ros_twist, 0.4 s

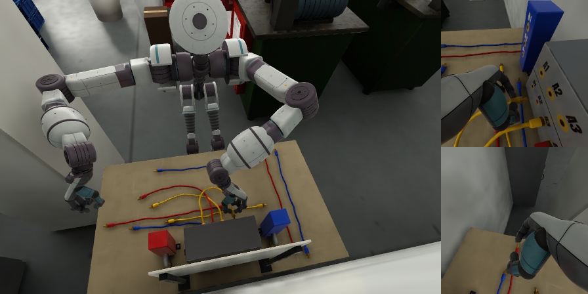R 720 -527 205, 50 35 -79, -1 -91 -41, 16, tips 24 33 133, 25 84 135, 9 54 93. L 794 41 68, 49 -26 -83, 8 -93 35, 1, tips 23 -41 133, 29 -70 136, 9 -55 79. Base. Camera 1073 -98 1069, -54 13 -83, 19 98 3

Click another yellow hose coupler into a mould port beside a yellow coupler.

right_twist: {linear: {x: 0.000, y: 0.000, z: 0.000}, angular: {x: 0.00, y: 0.00, z: 0.00}}
right_gripper: {position: 0.017}
right_thumb: {thumb_x: 0.000, thumb_y: 0.000, thumb_z: 0.000}
right_index: {index_x: 0.000, index_y: 0.000, index_z: 0.000}
right_middle: {middle_x: 0.000, middle_y: 0.000, middle_z: 0.000}
left_twist: {linear: {x: 0.028, y: 0.001, z: -0.009}, angular: {x: 0.00, y: 0.00, z: 0.00}}
left_gripper: {position: 0.000}
left_thumb: {thumb_x: -0.001, thumb_y: 0.012, thumb_z: 0.010}
left_index: {index_x: -0.003, index_y: -0.015, index_z: 0.011}
left_middle: {middle_x: 0.000, middle_y: -0.003, middle_z: -0.002}
cmd_vel: {linear: {x: 0.000, y: 0.000}, angular: {z: 0.000}}
